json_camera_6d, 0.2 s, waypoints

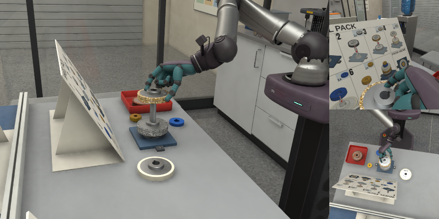R -21 -53 1005, -51 86 -11, -79 -40 47, 45, tips 15 6 125, 14 87 126, 6 45 63, -10 42 56, -22 42 51. Base. Camera 504, 5 -92 -39
{"arm": {"position": [-0.021, -0.053, 1.005], "rotation": [-0.357, -0.327, -0.875, -0.785, -0.402, 0.471], "gripper": 0.045, "thumb": [0.015, 0.006, 0.125], "index": [0.014, 0.087, 0.126], "middle": [0.006, 0.045, 0.063], "ring": [-0.010, 0.042, 0.056], "little": [-0.022, 0.042, 0.051]}, "base": [0.000, 0.000, 0.000]}

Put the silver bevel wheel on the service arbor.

{"arm": {"position": [-0.020, -0.048, 1.008], "rotation": [-0.356, -0.326, -0.876, -0.785, -0.404, 0.470], "gripper": 0.030, "thumb": [0.017, 0.037, 0.120], "index": [0.017, 0.056, 0.122], "middle": [0.006, 0.044, 0.062], "ring": [-0.010, 0.043, 0.056], "little": [-0.022, 0.042, 0.050]}, "base": [0.000, 0.000, 0.000]}
